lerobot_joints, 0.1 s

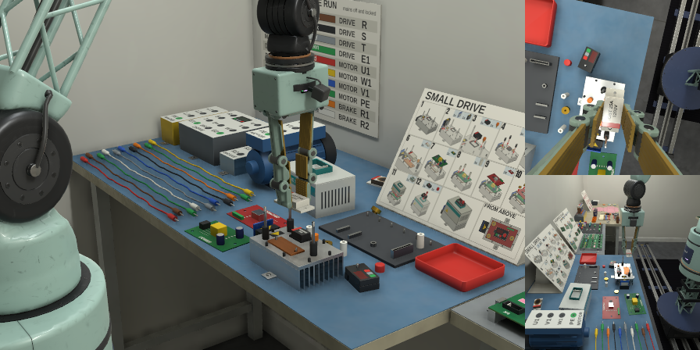R joints -16 33 125 -4 23 107, 615 162 184, 0 -3 -100, -100 -4 0, 33. Torso joints 191. Base. Camera -235 -977 734, 53 78 -34, 82 -57 -3
{"j1.pos": -16.3, "j2.pos": 32.9, "j3.pos": 124.9, "j4.pos": -3.7, "j5.pos": 22.8, "j6.pos": 107.1, "grip.pos": 19, "t1.pos": 191.1, "forward.pos": 0.0, "left.pos": 0.0, "turn_left.pos": 0.0}

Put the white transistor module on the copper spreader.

{"j1.pos": -17.9, "j2.pos": 34.5, "j3.pos": 123.7, "j4.pos": 0.2, "j5.pos": 21.8, "j6.pos": 107.7, "grip.pos": 14, "t1.pos": 191.0, "forward.pos": 0.0, "left.pos": 0.0, "turn_left.pos": 0.0}
